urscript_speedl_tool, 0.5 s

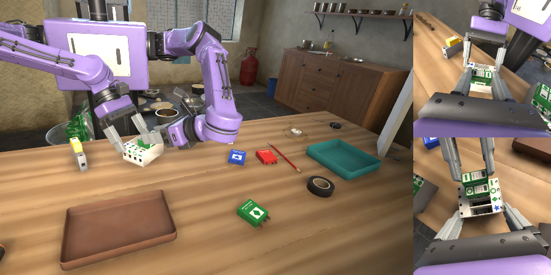R -185 342 591, 51 82 -26, -46 0 -89, 89. L -120 302 557, -82 40 41, 45 0 89, 44. Camera 382, 3 47 88, 100 -7 0

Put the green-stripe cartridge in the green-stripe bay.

speedl(in_tool([0.000, 0.000, 0.000, 0.00, 0.00, 0.00]), a=5) # right
rq_move(43) # right
speedl(in_tool([-0.041, 0.001, 0.018, 0.00, 0.01, 0.01]), a=5) # left
rq_move(174) # left
